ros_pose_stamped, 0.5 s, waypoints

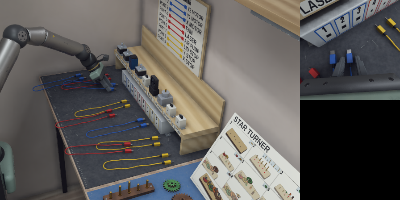R 373 -594 18, -24 -52 -82, -91 41 0, 27. Camera -1267 -195 1025, 79 -30 -54, -33 -94 4
pose: {position: {x: 0.3733, y: -0.5941, z: 0.0179}, orientation: {x: 0.519, y: -0.800, z: 0.162, w: 0.252}}
gripper: {position: 0.0270}

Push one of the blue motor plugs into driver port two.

pose: {position: {x: 0.3733, y: -0.5941, z: 0.0182}, orientation: {x: 0.519, y: -0.800, z: 0.162, w: 0.252}}
gripper: {position: 0.0000}
